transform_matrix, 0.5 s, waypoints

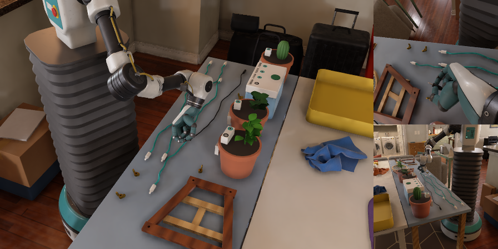R 91 -528 895, -31 -76 -57, -53 63 -56, 0, tips 18 36 106, 19 55 108, 6 46 62, -10 43 56, -22 42 50. Base. Camera -563 -1358 1844, 48 61 -63, 80 -61 2
matrix: -0.789 -0.530 -0.312 0.091 -0.125 0.635 -0.762 -0.528 0.602 -0.562 -0.567 0.895; gripper: 0.000; thumb: 0.018 0.036 0.106; index: 0.019 0.055 0.108; middle: 0.006 0.046 0.062; ring: -0.010 0.043 0.056; little: -0.022 0.042 0.050
base: 0.000 0.000 0.000

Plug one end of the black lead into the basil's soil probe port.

matrix: -0.904 -0.318 -0.287 0.102 0.113 0.468 -0.876 -0.531 0.413 -0.824 -0.387 0.906; thumb: 0.020 0.048 0.099; index: 0.021 0.044 0.100; middle: 0.006 0.045 0.063; ring: -0.010 0.043 0.055
base: 0.000 0.000 0.001
